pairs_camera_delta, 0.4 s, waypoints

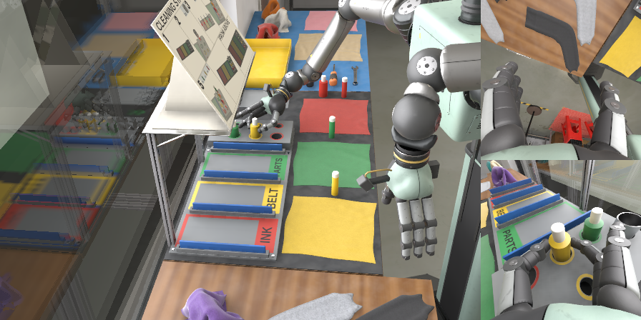R 54 -115 1923, -59 73 -35, -75 -32 58, 27, tips 0 -24 144, 23 83 143, 0 21 146, -23 78 145. L 306 118 1042, 7 81 58, -17 -56 81, 126, tips 0 76 145, 23 -74 147, 0 -74 147, -23 -74 147. Base. Camera 1097, -7 -81 -58

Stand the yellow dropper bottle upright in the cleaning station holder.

R: position x=+0 y=+0 z=+0 rotation rx=-0.1 ry=+0.1 rz=-0.1 grip=+2 thumb thumb_x=+0 thumb_y=-1 thumb_z=+0 index index_x=+0 index_y=+1 index_z=+0 middle middle_x=+0 middle_y=+1 middle_z=+0 ring ring_x=+0 ring_y=+0 ring_z=+0 | L: position x=+0 y=+0 z=+0 | base forward=+0 left=+0 turn_left=+0.0
